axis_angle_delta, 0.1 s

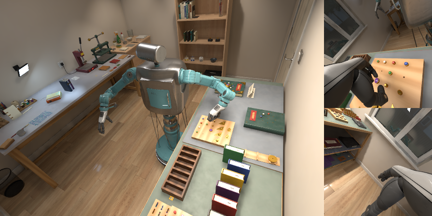R 464 -326 128, 0 0 -100, 100 0 0, 96, tips 15 -12 123, 21 106 124, 4 106 125. L 165 444 84, 2 -1 -100, -77 64 -2, 15, tips 17 -25 106, 17 -69 108, 7 -43 74. Base. Camera 1102 554 1014, -67 -38 -63, -37 92 -15

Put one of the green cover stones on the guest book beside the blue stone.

right position: 0.0 0.0 0.0
left position: 1.8 -3.6 -1.9; rotation: -0.05 -0.01 -1.00 10.0; thumb: 0.0 0.0 0.0; index: 0.0 0.0 0.0; middle: 0.0 0.0 0.0
base: 0.0 0.0 0.0
